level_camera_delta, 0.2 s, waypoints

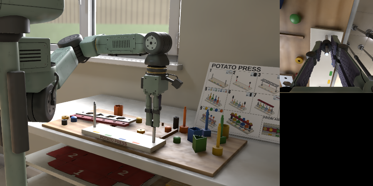R 57 275 951, 0 100 0, -46 0 -89, 19. Base. Camera 1184, 1 19 98, 100 -3 0

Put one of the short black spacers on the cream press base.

R500533500500500500493 B500500500
